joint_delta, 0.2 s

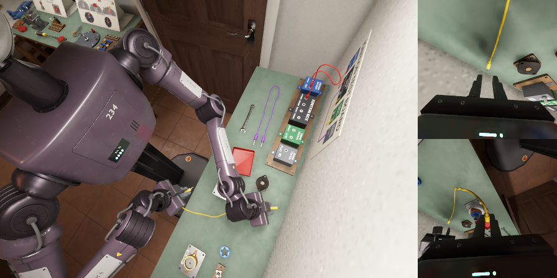R joints 22 51 -53 142 -73 -44 86, 267 -57 1034, 19 40 -90, -90 44 0, 10. L joints 34 7 -63 73 5 -82 87, 574 23 936, 49 28 -83, -55 84 -4, 23. Torso joints 897. Base. Camera 489 -53 1759, -29 28 -91, 89 42 -16

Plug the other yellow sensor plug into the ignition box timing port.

R500496497499499496502490 L499503501503500500499500 B500500500
